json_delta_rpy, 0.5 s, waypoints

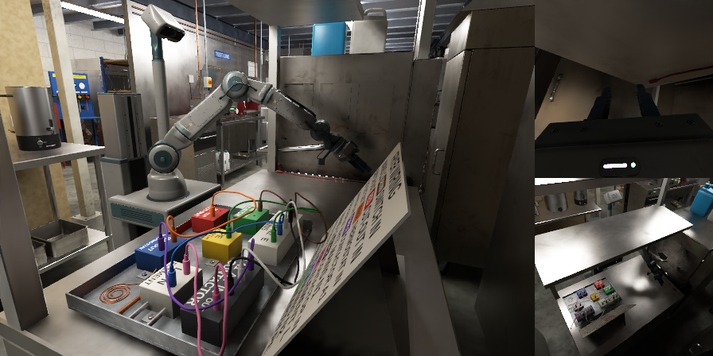R 772 273 92, 75 19 -63, -46 84 -30, 40. Base. Camera 865 -839 356, -39 88 -28, 91 41 1

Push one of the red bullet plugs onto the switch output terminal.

{"arm": {"position": {"x": 68.2, "y": 102.1, "z": -34.1}, "rotation": {"roll": 16.0, "pitch": 1.4, "yaw": -6.0}}}
